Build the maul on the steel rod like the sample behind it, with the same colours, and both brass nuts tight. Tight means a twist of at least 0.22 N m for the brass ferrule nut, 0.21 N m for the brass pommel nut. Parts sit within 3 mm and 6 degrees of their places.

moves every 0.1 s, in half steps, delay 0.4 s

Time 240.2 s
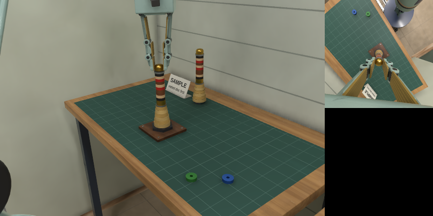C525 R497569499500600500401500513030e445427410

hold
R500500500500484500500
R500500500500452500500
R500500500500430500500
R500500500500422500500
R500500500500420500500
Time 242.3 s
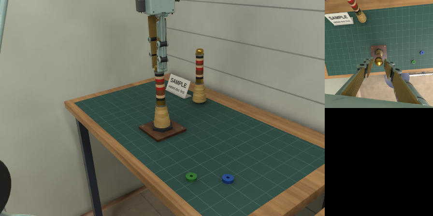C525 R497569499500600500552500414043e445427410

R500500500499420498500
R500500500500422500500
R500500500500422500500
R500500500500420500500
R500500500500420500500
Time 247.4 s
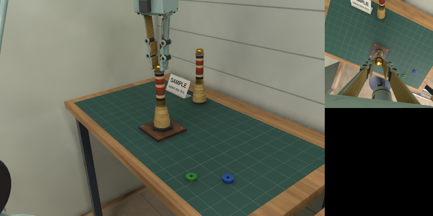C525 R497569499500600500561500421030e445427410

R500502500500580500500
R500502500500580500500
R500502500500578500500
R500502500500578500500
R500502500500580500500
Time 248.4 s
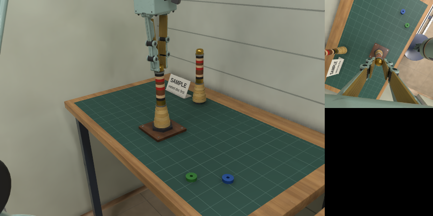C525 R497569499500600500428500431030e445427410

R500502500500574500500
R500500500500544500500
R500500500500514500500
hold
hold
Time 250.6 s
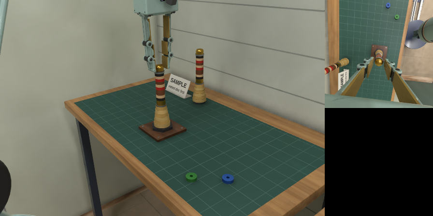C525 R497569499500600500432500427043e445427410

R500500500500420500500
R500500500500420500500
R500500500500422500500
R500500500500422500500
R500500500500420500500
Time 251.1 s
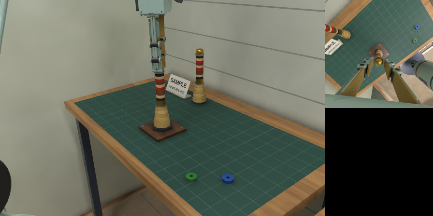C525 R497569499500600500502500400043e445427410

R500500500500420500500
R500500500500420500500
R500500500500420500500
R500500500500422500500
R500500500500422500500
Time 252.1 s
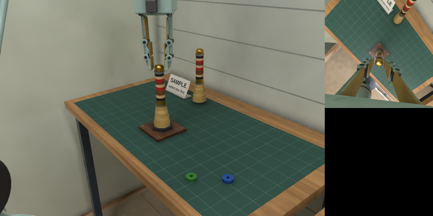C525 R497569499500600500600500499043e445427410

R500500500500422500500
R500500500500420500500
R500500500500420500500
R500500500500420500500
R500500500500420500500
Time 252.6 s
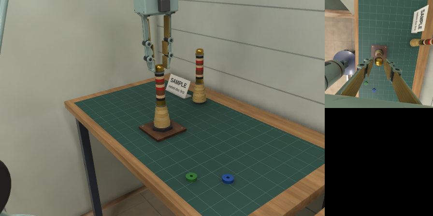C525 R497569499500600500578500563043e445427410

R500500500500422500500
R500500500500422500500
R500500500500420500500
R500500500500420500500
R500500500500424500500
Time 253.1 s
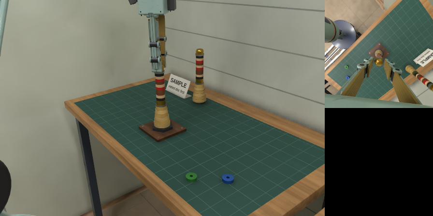C525 R497569499500600500504500600043e445427410

R500500500500448500500
hold
hold
R500500500500500500475
hold
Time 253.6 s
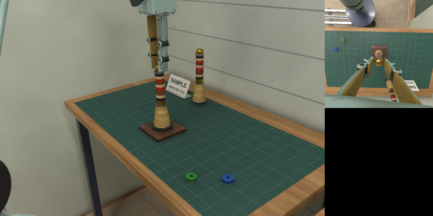C525 R497569499500600500442500582043e445427410

hold
hold
hold
hold
R500500500500504500500
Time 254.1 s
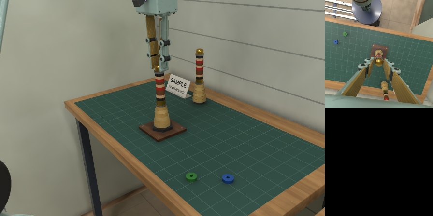C525 R497569499500600500439500579031e445427410

R500500500500528500500
R500502500500560500500
R500502500500578500500
R500502500500580500500
R500502500500580500500
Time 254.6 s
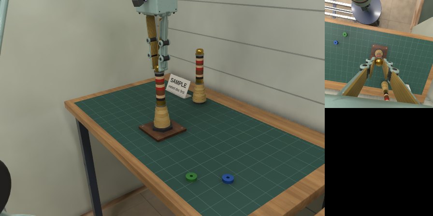C525 R497569499500600500446500584030e445427410

R500502500500580500500
R500502500500578500500
R500502500500578500500
R500502500500580500500
R500502500500580500500
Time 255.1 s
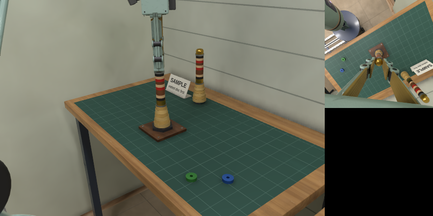C525 R497569499500600500519500598030e445427410

R500502500500580500500
R500502500500580500500
R500502500500580500500
R500502500500580500500
R500502500500580500500
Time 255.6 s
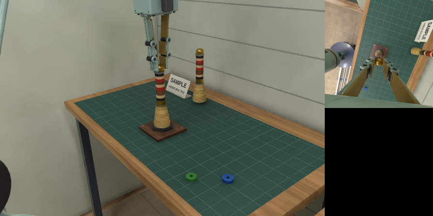C525 R497569499500600500582500557030e445427410

R500502500500578500500
R500502500500578500500
R500502500500580500500
R500502500500580500500
R500502500500580500500
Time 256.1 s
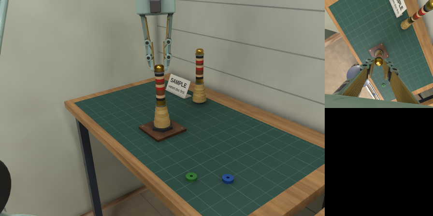C525 R497569499500600500599500484030e445427410

R500502500500580500500
R500502500500580500500
R500502500500580500500
R500502500500580500500
R500502500500580500500
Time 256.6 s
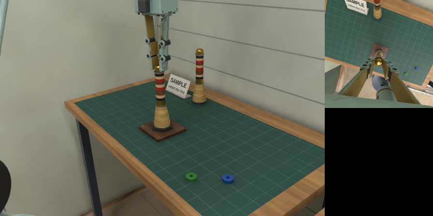C525 R497569499500600500560500420030e445427410

R500502500500578500500
R500502500500578500500
R500502500500580500500
R500502500500580500500
R500502500500580500500
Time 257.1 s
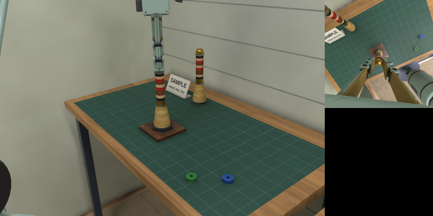C525 R497569499500600500487500401030e445427410

R500502500500580500500
R500502500500578500500
R500502500500578500500
R500502500500580500500
R500502500500580500500
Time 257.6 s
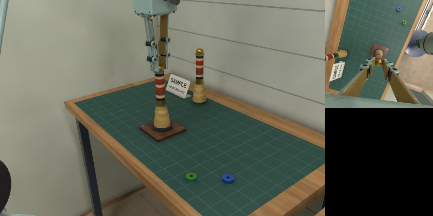C525 R497569499500600500422500438030e445427410

R500502500500572500500
R500502500500542500500
hold
hold
R500502500500500500513
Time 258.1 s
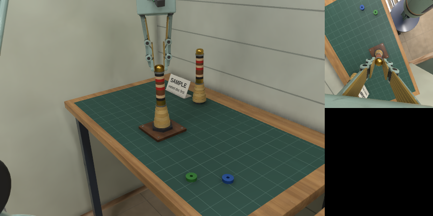C525 R497569499500600500400500507030e445427410

hold
hold
hold
hold
R500498500500478500500
R500498500500444500500
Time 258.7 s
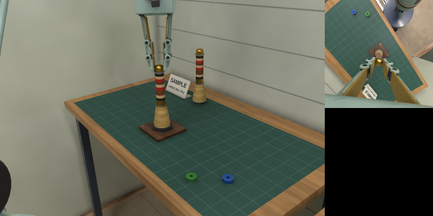C525 R497570499500600500401500514038e445427410

R500500500500424500500
R500500500500418500500
R500500500500418500500
R500500500500418500500
R500500500500420500500
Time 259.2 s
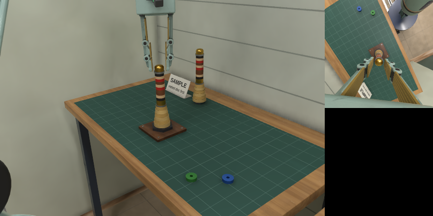C525 R497569499500600500401500486043e445427410

R500500500500422500500
R500500500500422500500
R500500500500420500500
R500500500500420500500
R500500500500420500500
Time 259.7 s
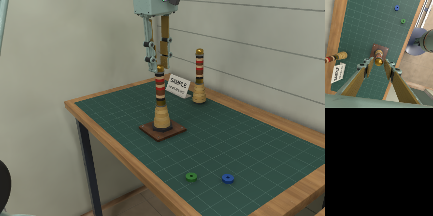C525 R497570499500600500440500420043e445427410

R500500500500418500500
R500500500500418500500
R500500500500420500500
R501500502500420500500
R500500500500418500500
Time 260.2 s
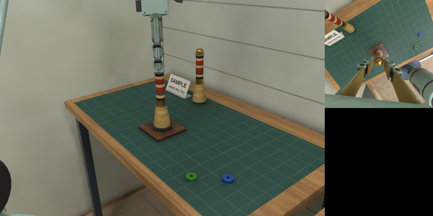C525 R497570499500600500513500401043e445427410

R500500500500418500500
R500500500500420500500
R500500500500422500500
R500500500500422500500
R500500500500420500500
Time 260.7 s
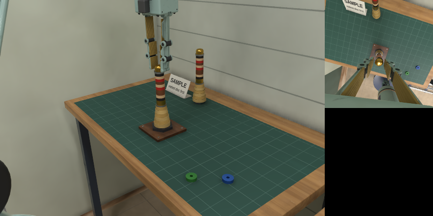C525 R497570499500600500580500439043e445427410

R500500500500420500500
R500500500500420500500
R500500500500420500500
R500500500500418500500
R500500500500418500500
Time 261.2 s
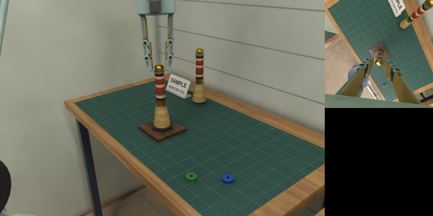C525 R497570499500600500599500512043e446427410

R500500500500420500500
R500500500502420499500
R499500498502420499500
R499500498500434500500
R501500502500466500500
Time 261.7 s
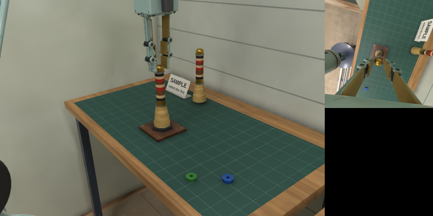C525 R497569499500600500556501583043e446427410

hold
hold
R500502500500502500475
hold
R500500500
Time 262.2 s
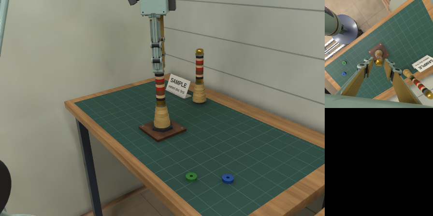C525 R497569499500600500512500599043e445427410

hold
hold
hold
R500500500500516500500
R500500500500546500500
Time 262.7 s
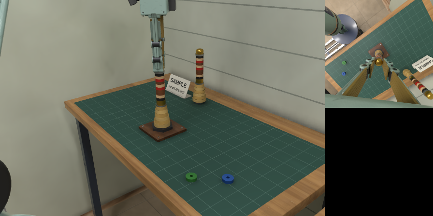C525 R497570499500600500513500599030e445427410

R500500500500568500500
R500500500500576500500
R500500500500578500500
R500500500498576501500
R500500500498576501500
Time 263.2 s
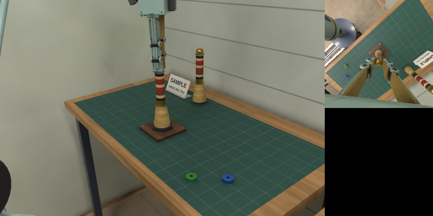C525 R497570499500600500543500590030e445427410

R500500500500578500500
R500500500500578500500
R500500500498576501500
R500500500500576500500
R500500500500576500500
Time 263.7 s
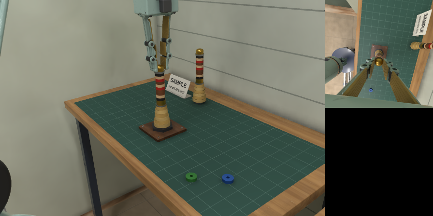C525 R497570499500600500590500544030e445427410

R500500500500576500500
R500500500500578500500
R500500500500578500500
R500500500500576500500
R500500500500576500500
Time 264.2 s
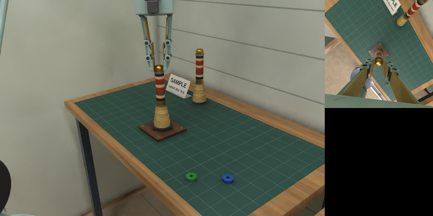C525 R497570499500600500596500472030e445427410

R500500500500578500500
R500500500500578500500
R500500500500576500500
R500500500500572500500
R500500500500566500500
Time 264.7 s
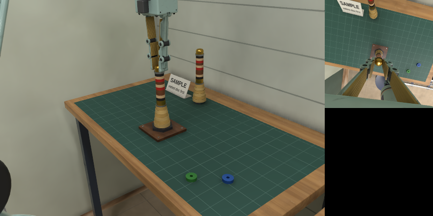C525 R497570499500600500552500414030e445427410

R500500500500560500500
R500500500500556500500
R500500500500556500500
R500500500500558500500
R500500500500558500500
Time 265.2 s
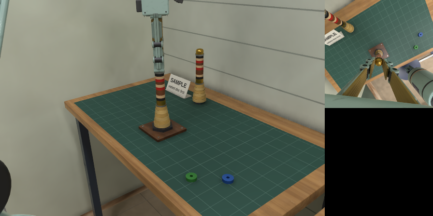C525 R497570499500600500481500402030e445427410

R500500500500558500500
R500500500500558500500
R500500500500558500500
R500500500500558500500
R500500500500560500500
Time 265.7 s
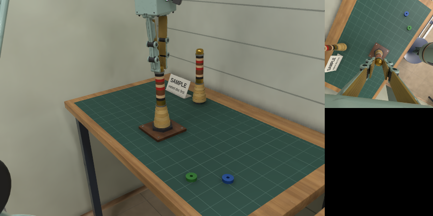C525 R497570499500600500438500422031e445427410

R500500500500548500500
R500500500500524500500
hold
hold
R500500500500502500523
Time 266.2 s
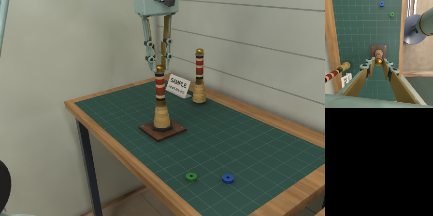C525 R497570499500600500406500467030e445427410

hold
hold
hold
hold
hold
hold
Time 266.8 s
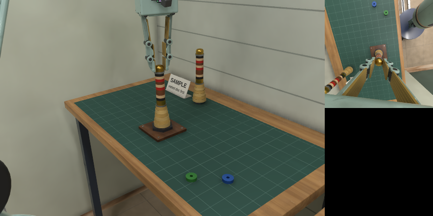C525 R497570499500600500405500470043e446427410

hold
R500490500500500500517
R500476500
R500456500
R500440500
R500432500
R500436500
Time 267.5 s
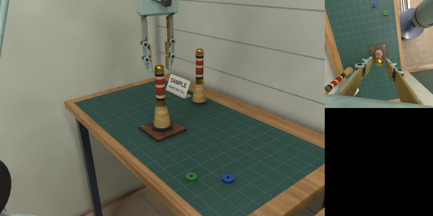C525 R497567499500600500405500470062e445426409

R501454502
R500472500
R500488500
hold
hold
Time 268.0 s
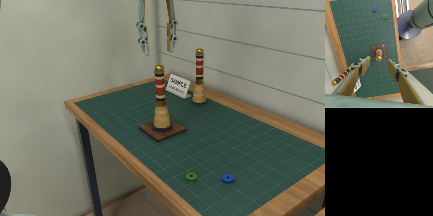C525 R497552499500600500405500470070e442424404

hold
hold
hold
hold
hold
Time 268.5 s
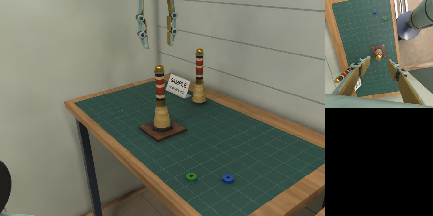C525 R497550499500600500405500470070e441424403

hold
hold
hold
hold
hold
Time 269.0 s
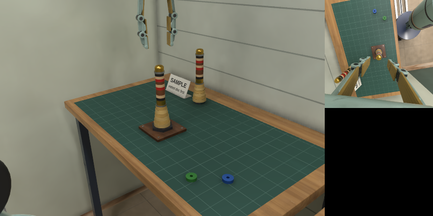C525 R497550499500600500405500470070e441424403

hold
hold
hold
hold
hold
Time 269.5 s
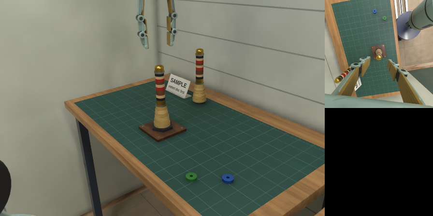C525 R497550499500600500405500470070e441424403

done
